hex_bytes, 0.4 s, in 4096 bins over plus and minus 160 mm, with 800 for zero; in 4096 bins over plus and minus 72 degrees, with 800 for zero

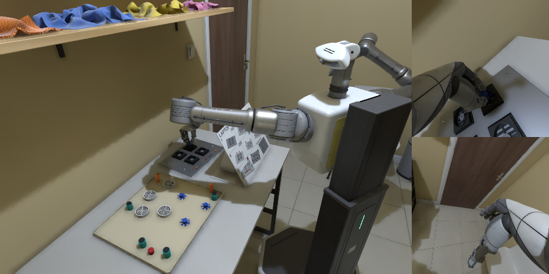R 783 457 1490, 0 100 0, -46 0 89, 104, tips 9 -10 133, 25 112 135, 7 113 135, -11 113 131. L -133 763 1297, 0 100 0, 79 0 -61, 13, tips 16 -36 134, 26 -66 135, 7 -65 135, -11 -47 60. Base. Camera 819, -2 49 87, 100 5 0

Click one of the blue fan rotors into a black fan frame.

8008008008008008000008008008008008008008008008008008008008017FD81C800800800FFF80080080080A7F1802800800800800800800800800800
